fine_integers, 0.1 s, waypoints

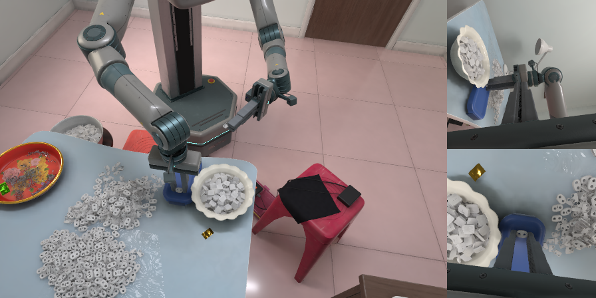R 738 -495 36, 0 0 -100, -71 -71 0, 23. L 728 -298 181, 26 -97 0, 0 0 100, 2. Camera 1125 -659 775, -46 39 -80, 59 80 5
73819,-49473,3561,29017,-12001,-3,2304,72765,-29758,18061,15593,2035,2087,198

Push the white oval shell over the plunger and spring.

73858,-49453,5576,29056,-11957,-3,1,72748,-29701,17995,15647,2132,2019,18
